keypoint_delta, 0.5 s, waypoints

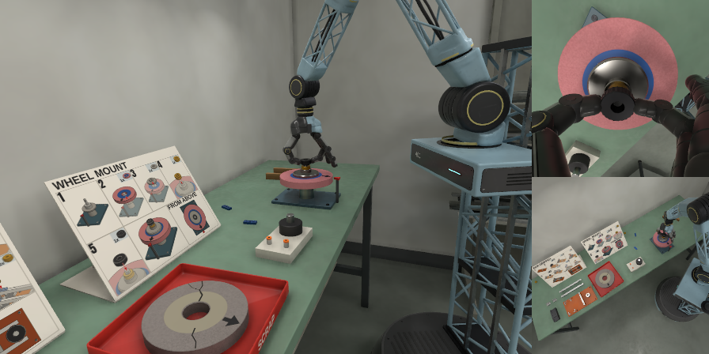R 137 292 1201, 1 100 0, 99 -1 10, 36, tips 0 -34 159, 30 94 176, 0 25 159, -30 97 176. Camera 439, -2 27 96, 100 6 0

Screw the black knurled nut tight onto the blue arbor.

R497499498527500535473501464t500518491i500500500m500473486r500500500
